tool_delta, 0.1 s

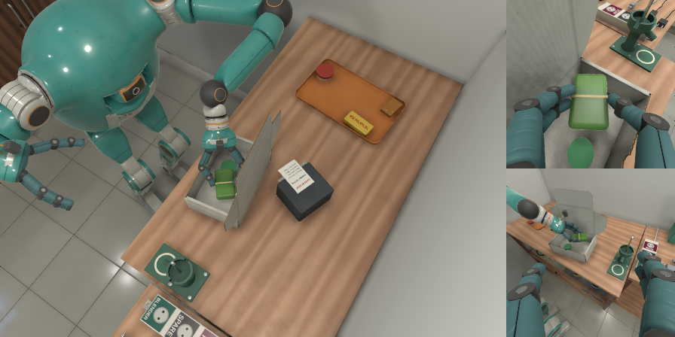R -404 779 367, 85 53 1, 1 0 -100, 126, tips 0 -75 146, 12 74 147, -12 74 147. L -91 991 441, 8 70 -71, -99 1 -11, 47, tips 0 32 145, 12 -29 146, -12 -34 147. Base. Camera 1904, -1 90 43, 100 1 0

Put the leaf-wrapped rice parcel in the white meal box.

R500500500 L478502522500500500485t500493499i500503499m500508499 B500500500
